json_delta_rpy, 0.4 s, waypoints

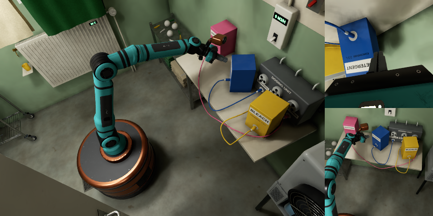R 949 160 938, 80 -35 -48, 40 92 -1, 2. Base. Camera 581 -788 1888, -6 59 -80, 97 -15 -19

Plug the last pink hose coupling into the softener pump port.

{"arm": {"position": {"x": 12.0, "y": 5.5, "z": -5.5}, "rotation": {"roll": -0.7, "pitch": -1.8, "yaw": 0.1}, "grip": 0.05}, "base": {"forward": 0.1, "left": -0.1, "turn_left": 0.0}}
